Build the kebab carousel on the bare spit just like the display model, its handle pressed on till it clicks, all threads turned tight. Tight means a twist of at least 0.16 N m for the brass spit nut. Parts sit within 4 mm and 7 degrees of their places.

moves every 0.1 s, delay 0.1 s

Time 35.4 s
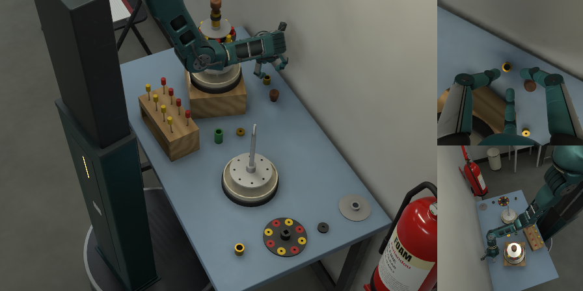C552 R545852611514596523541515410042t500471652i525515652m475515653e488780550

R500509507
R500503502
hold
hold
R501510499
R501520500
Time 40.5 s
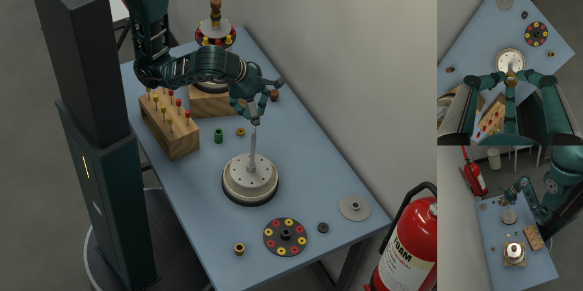C552 R528797510525596491424514436021t500482652i518510652m485509652e461784540

R500517500i489491494m510496496
R500520500i489491494m509496495
R500520500i489491494m509496495
R500520500i489491494m510496495
R500519500i489491494m509496496
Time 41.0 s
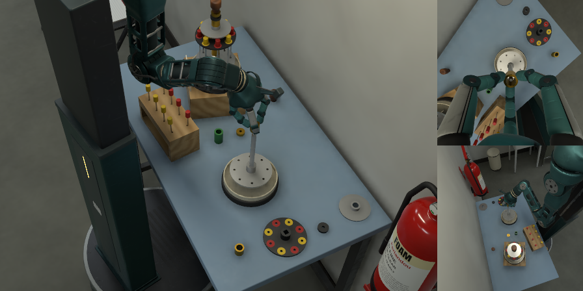C552 R528808510525596491424514436021t500482652i518510652m485509652e456784544

R500518500501500501500i489491494m509496496
R500516500502500502500i489491494m509496496
R501512499506500503500i489491494m509496496
R501509498510499505500i489491494m509496496
R502507497513499508500i489491494m509496496
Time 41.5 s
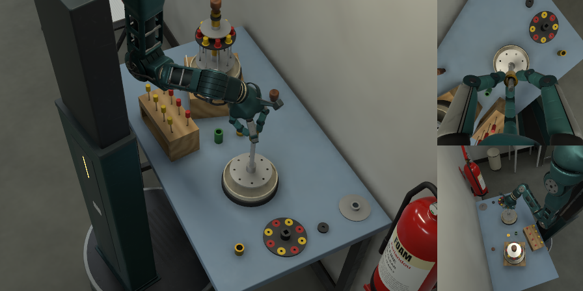C552 R528816510523597495424514437021t500482652i518510652m485509652e456784545

R502506497515498509500i489491494m509496496
R502506498515498509500i489491494m509496496
R502507498515498509500t501509496i489491494m510495495
R502508498516499510500t501508496i490492495m509496496
R501508497516499510500t501509496i489491495m510495496
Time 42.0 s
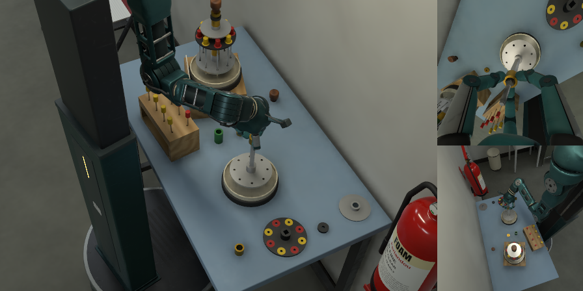C552 R528819509506597523423520439021t500481652i517510651m485509652e469784531

R501509497515499509500t501511495i488491494m512494494
R501512498514499508500t501513494i488490493m514493492
R500520499510499505500i488490494m516492491
R500530500505499503500i489491495
R499538501i490491496
